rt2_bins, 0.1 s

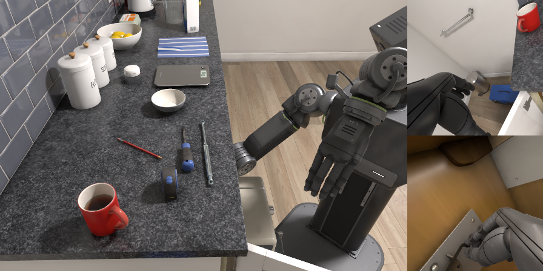R 713 -334 316, 48 82 -32, 85 -52 -4, 0, tips 12 31 104, 20 42 106, 5 45 106, -8 35 48, -18 35 44. L 468 -5 729, 0 0 -100, -100 0 0, 81, tips 13 10 103, 18 -89 104, 3 -90 105, -11 -90 102, -24 -88 86. Camera 893 98 1133, -55 -53 -64, -69 72 0

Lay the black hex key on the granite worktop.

0 125 126 128 128 128 128 255 128 128 128 128 128 128 128 128 128 128 128 128 128 128 128 128 128 128 128 128 128 0 128 128 128 128 128 128 128 128 128 128 128 128 128 128 128
